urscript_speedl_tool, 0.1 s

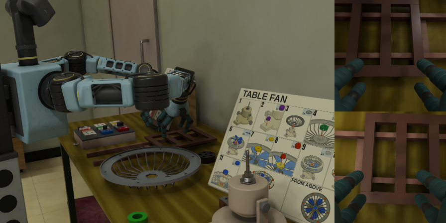R -4 397 1383, -20 90 39, 89 0 45, 69, tips 19 -43 131, 19 43 131, -19 43 131, -19 -43 131. L -58 402 1533, 21 83 -51, -92 -1 -40, 69, tips 19 42 131, 19 -43 131, -19 -43 131, -19 43 131. Base. Camera 481, -1 23 97, 100 6 0

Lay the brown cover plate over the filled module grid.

speedl(in_tool([-0.073, 0.021, 0.028, -0.04, -0.02, 0.06]), a=5) # right
rq_move(96) # right
set_thumb([0.000, 0.000, 0.000]) # right
set_index([0.000, 0.000, 0.000]) # right
set_middle([0.000, 0.000, 0.000]) # right
set_ring([0.000, 0.000, 0.000]) # right
speedl(in_tool([-0.003, -0.004, 0.011, 0.00, 0.00, 0.00]), a=5) # left
rq_move(96) # left
set_thumb([0.000, 0.000, 0.000]) # left
set_index([0.000, 0.000, 0.000]) # left
set_middle([0.000, 0.000, 0.000]) # left
set_ring([0.000, 0.000, 0.000]) # left
set_base([0.000, 0.000, 0.00])
